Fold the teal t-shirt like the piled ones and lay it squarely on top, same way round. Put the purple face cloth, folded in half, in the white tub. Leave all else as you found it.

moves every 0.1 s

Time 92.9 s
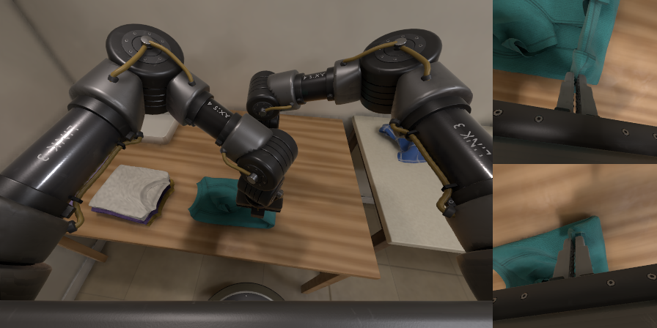C552 R514639351505600501599495485004e564543328 L509638315503598521599500485005e465540327 E500552

R499499499500499500500 B504500574
B504500569
B504500562
R501500499 L501500500 B504500552
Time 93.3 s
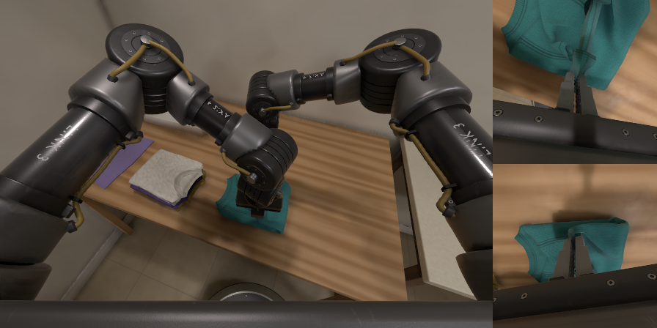C552 R514639351505600500599495486004e564543329 L509638315503598521599500485005e464540326 E500552

R502500499 B503500539
B502500524
R502500500 B501500511
R503500500500501500500 L502500499
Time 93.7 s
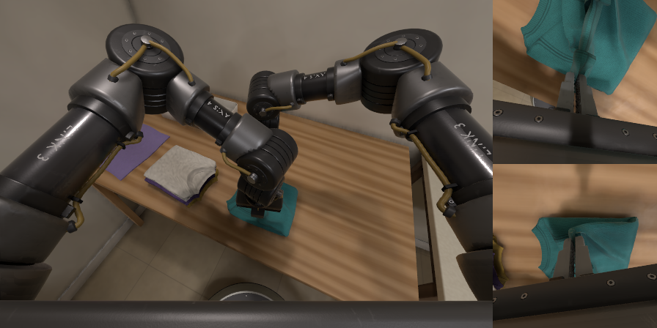C552 R515639351505600500599495485004e562543330 L509638315503598521599500485005e462540326 E500552

hold
hold
hold
hold
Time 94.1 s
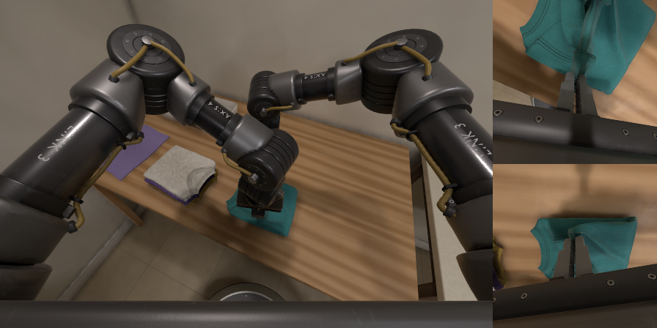C552 R515639351505600500599495485004e562543330 L509638315503598521599500485005e462540326 E500552

hold
hold
hold
hold
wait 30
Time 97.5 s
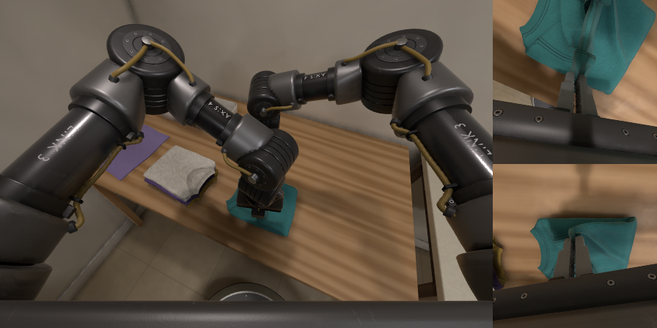C552 R515639351505600500599495485004e562543330 L509638315503598521599500485005e462540326 E500552

R498501500500501499500 L497500501500501499500
R497502501499503499500 L495501502499502498500
R496504502498504498500 L492502503499503498500
R496505503498504498500 L491503504499504497500
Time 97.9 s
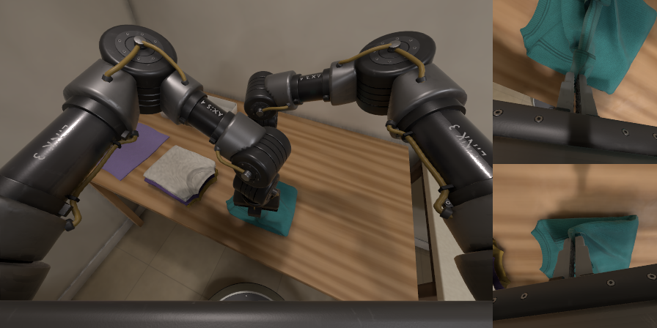C552 R514640351507600499598493481004e559544330 L507639316505598520598498483005e458541327 E500552

R495506503499505497500 L490504504498505496500
R495506503499505497500 L490504503498505496500
R495507503498505497500 L489505504498506496500
R495507503498506497500 L489506505498506495500
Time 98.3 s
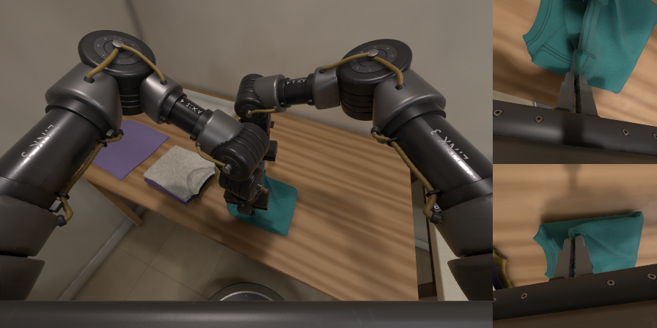C552 R512642353511599495596488475004e552547330 L503640317512598517596492475005e447543329 E500552

R494508503499505496500 L488507505499505495500
R494509503499504496500 L488508505499505495500
R494510502499504496500 L489508505498505495500
R494509503500504496500 L490509505498505495500
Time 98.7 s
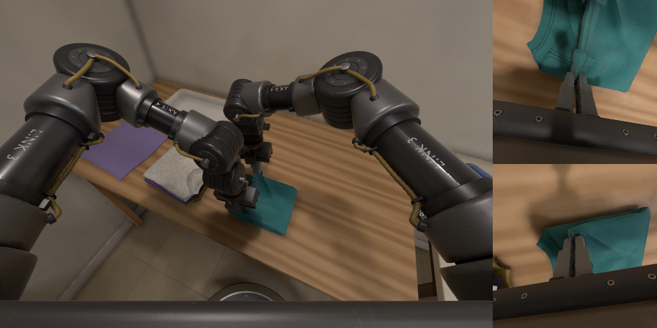C552 R509646354516598492593483468004e544551328 L498644320520597514593485468005e434548330 E500552

R495509503500504496500 L490510504499504495500
R496509502499504496500 L491510504499504495500
R496509502499503497500 L492511503499504495500
R495509502500502497500 L492511503499503496500
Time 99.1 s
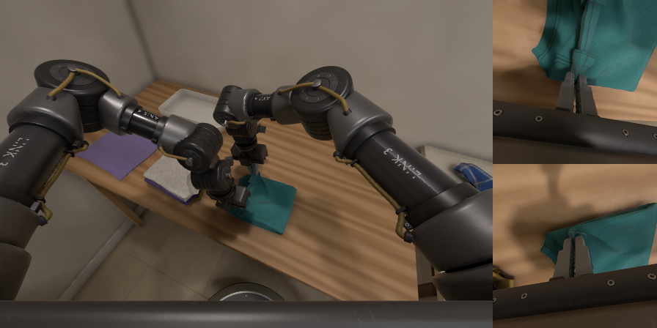C552 R507650355520597490590477464004e534556325 L494648321528596510590478462005e422555329 E500552

R496509502500502497500 L493512503499503496500
R497508502500502498500 L494511503499502497500
R497508501500501498500 L495510502499502497500
R498507501500501498500 L496509502
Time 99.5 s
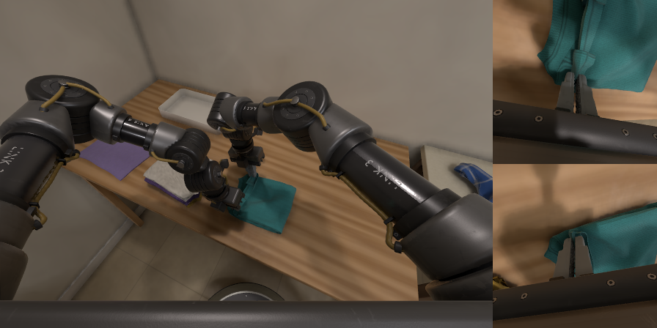C552 R506654356524597489589474462004e527560322 L492653323532594508587473460005e414560328 E500552

R498505501 L497508501500501498500
R498503500 L497506501500501498500
R499502500500500499500
hold
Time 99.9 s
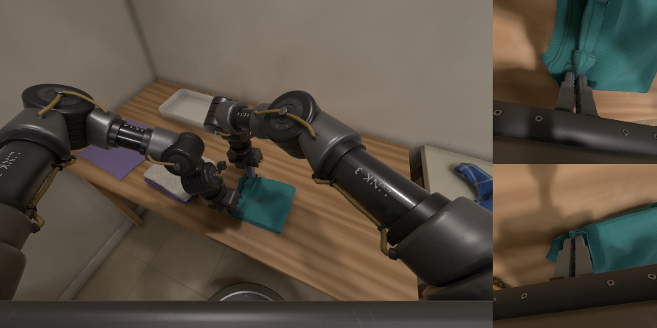C552 R505655356525596489588473461004e523563320 L491655323535593507586471459005e411563327 E500552

hold
hold
L500501500
R500500500500500500512 L500501500500500500511
R500499501 L499500500
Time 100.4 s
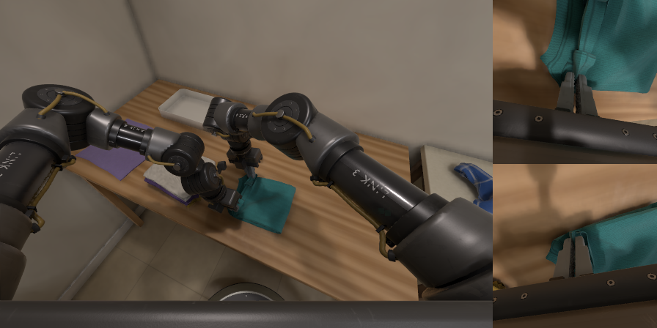C552 R505655356525596489588472461004e523563320 L491656323535593507586471459005e411563327 E500552

R500498501500500501522 L499498500500500501521
R499496500500500502500 L499496500
R499493500501500502504 L500493500501500502504
R499490501501500502500 L500490500501500502500e507486503
